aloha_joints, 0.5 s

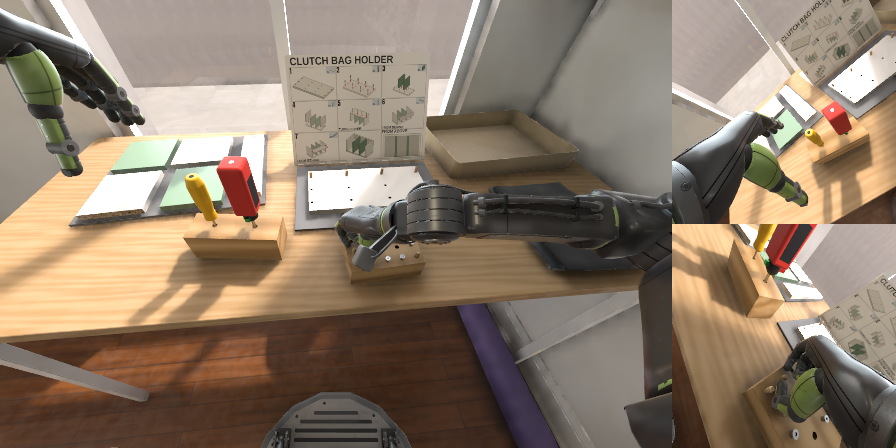R joints 86 42 -89 129 54 -64 54, 404 -35 44, 5 5 -100, 76 65 7, 7, tips 18 31 106, 18 63 108, 6 43 74, -10 41 66, -22 40 59. L joints 139 67 -92 116 98 -96 50, 382 281 306, 0 0 -100, -100 0 0, 96, tips 15 12 123, 21 -106 124, 4 -106 125, -13 -107 122, -28 -104 102. Torso joints 287. Base. Head 0 47. Camera 101 1 456, 68 0 -73, 0 -100 0
[2.426, 1.169, -1.607, 2.027, 1.715, -1.675, 0.865, 1.00, 0.015, 0.012, 0.123, 0.021, -0.106, 0.124, 0.004, -0.106, 0.125, -0.013, -0.107, 0.122, -0.028, -0.104, 0.102, 1.503, 0.730, -1.550, 2.254, 0.951, -1.114, 0.950, 0.07, 0.018, 0.031, 0.106, 0.018, 0.063, 0.108, 0.006, 0.043, 0.074, -0.010, 0.041, 0.066, -0.022, 0.040, 0.059, 0.287, 0.000, 0.000, 0.000, 0.001, 0.823]

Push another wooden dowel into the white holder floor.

[2.426, 1.169, -1.607, 2.028, 1.715, -1.675, 0.865, 1.00, 0.015, 0.012, 0.123, 0.021, -0.106, 0.124, 0.004, -0.106, 0.125, -0.013, -0.107, 0.122, -0.028, -0.104, 0.102, 1.503, 0.730, -1.549, 2.254, 0.951, -1.114, 0.950, 0.00, 0.018, 0.036, 0.106, 0.019, 0.058, 0.108, 0.006, 0.043, 0.074, -0.010, 0.041, 0.066, -0.021, 0.040, 0.059, 0.287, 0.000, 0.000, 0.000, -0.001, 0.822]
